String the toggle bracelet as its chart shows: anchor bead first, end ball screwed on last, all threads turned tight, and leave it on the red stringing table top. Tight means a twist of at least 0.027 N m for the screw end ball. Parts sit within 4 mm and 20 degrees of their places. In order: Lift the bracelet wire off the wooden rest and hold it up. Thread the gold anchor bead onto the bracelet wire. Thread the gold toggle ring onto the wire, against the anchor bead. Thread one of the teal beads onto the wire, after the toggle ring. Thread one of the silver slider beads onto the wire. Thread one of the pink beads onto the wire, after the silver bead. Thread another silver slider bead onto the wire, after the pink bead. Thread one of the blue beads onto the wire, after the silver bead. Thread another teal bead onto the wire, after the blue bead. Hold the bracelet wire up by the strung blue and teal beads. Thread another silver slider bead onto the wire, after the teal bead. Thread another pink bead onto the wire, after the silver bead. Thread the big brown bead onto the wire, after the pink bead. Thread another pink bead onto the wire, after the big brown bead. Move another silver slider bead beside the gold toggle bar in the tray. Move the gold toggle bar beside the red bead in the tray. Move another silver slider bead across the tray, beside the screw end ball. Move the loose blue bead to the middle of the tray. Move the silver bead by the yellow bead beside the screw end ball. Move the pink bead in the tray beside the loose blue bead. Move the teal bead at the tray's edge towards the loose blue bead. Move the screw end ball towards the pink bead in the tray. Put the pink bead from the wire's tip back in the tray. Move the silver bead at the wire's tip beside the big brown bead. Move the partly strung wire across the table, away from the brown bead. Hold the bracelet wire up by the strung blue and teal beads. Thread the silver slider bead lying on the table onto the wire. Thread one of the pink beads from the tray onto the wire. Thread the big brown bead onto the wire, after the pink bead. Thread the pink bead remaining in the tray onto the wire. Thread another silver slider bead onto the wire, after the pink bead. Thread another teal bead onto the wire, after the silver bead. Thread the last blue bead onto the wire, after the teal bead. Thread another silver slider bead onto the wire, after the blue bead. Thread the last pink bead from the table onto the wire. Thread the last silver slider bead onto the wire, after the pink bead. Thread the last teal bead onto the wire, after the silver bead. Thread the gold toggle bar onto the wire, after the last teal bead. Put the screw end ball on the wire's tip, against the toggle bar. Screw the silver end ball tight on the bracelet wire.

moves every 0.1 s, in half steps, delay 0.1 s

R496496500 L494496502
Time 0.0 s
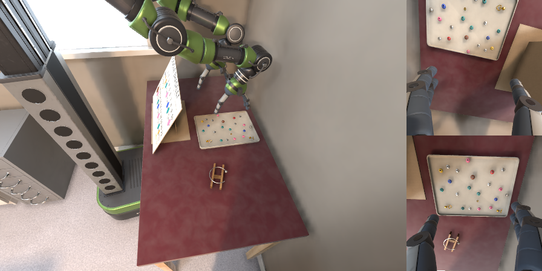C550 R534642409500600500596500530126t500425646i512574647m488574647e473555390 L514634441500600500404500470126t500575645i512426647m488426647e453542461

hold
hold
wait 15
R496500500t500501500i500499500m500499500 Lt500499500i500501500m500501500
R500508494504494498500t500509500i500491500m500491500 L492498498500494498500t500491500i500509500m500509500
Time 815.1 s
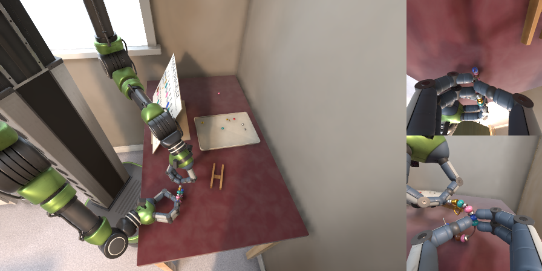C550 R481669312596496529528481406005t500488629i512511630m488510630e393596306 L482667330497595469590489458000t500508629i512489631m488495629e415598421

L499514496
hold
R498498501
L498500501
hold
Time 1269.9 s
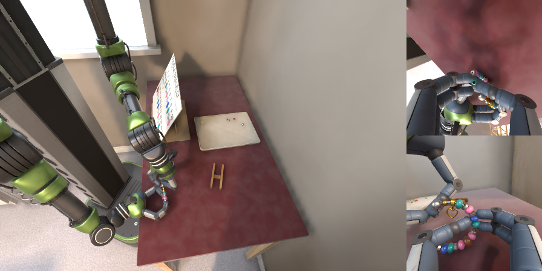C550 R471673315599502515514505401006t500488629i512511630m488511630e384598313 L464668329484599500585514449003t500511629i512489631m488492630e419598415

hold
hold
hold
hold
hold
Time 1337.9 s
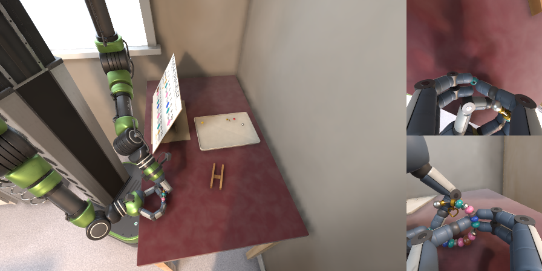C550 R470672313600502504504503400006t500488629i512512630m488510630e377598317 L465675330523597495568481430003t500511629i512489632m488492630e415598423

L498504501481500508500
L498504501479500506500
L500504500478500505500
L498504501478500502500
L499504498482500499500
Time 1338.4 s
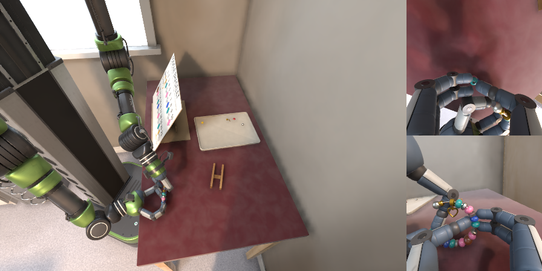C550 R470672313600502504504503400006t500488629i512512630m488510630e377598317 L465676329518597483569475433003t500511629i512489631m488492630e414598426

L497504500484500500500
hold
L498502501
L500502500497500500500
hold
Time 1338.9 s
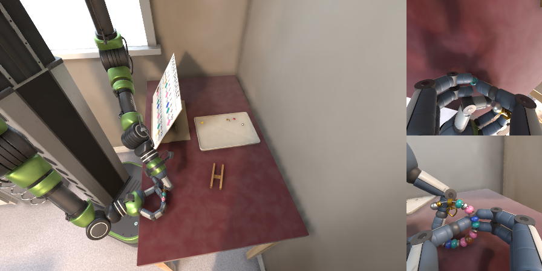C550 R470672313600502504504503400006t500488629i512512630m488510630e377598317 L465676329518595475569470435003t500511629i512489631m488492630e413597429

hold
L498500501
Lt500499500i500505497m500501500
hold
Lt500498500
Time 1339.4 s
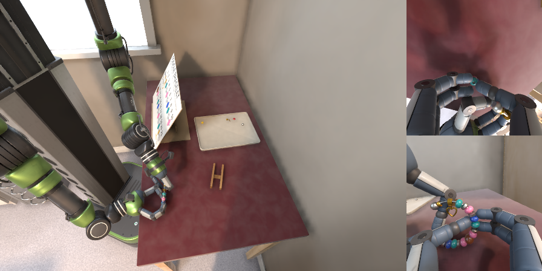C550 R470672313600502504504503400006t500488629i512512630m488510630e377598317 L465676329518595475569469435003t500511629i512489631m488493630e413597429

Lt500499500
Li500504498
hold
hold
hold
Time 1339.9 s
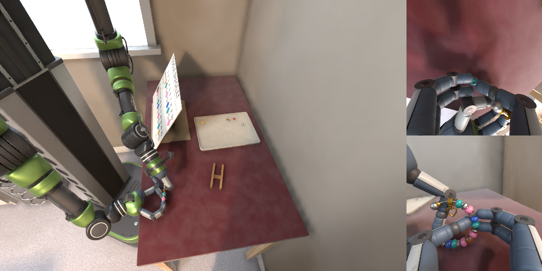C550 R470672313600502504504503400006t500488629i512511630m488510630e377598317 L465676329518595475569469435003t500511630i512489631m488493630e413597429

hold
hold
hold
hold
hold
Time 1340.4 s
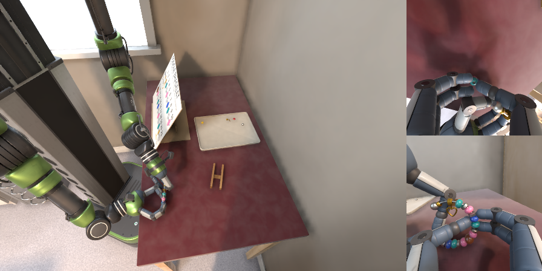C550 R470672313600502504504503400006t500488629i512511630m488510630e377598317 L465676329518595475569469435003t500511630i512489631m488493630e413597429

hold
hold
hold
hold
hold
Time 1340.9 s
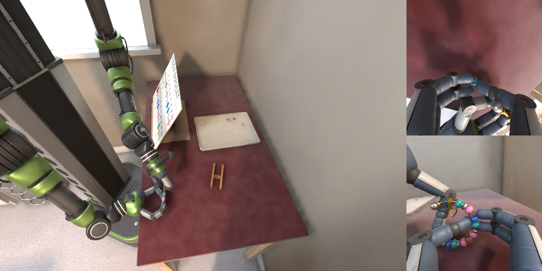C550 R470672313600502504504503400006t500488629i512511630m488510630e377598317 L465676329518595475569469435003t500511630i512489631m488493630e413597429

hold
hold
hold
hold
hold
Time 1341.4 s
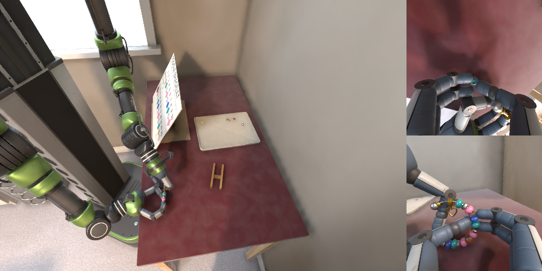C550 R470672313600502504504503400006t500488629i512511630m488510630e377598317 L465676329518595475569469435003t500511630i512489631m488493630e413597429

hold
hold
hold
hold
hold
